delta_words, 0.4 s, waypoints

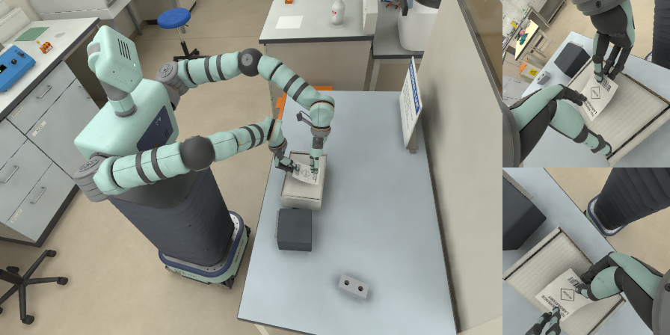R 26 867 653, 75 64 -18, -62 77 14, 0, tips 13 33 104, 18 41 105, 4 41 105. L 102 853 682, 6 97 24, 23 -24 94, 81, tips 13 8 104, 18 -87 105, 3 -87 105. Base. Camera 1762, -12 78 61, 99 16 0

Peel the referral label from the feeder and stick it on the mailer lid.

R right 1 up 1 cw 1t501509497i500495498m499496498 L right 0t500500501i500500500m500500500 B500500500
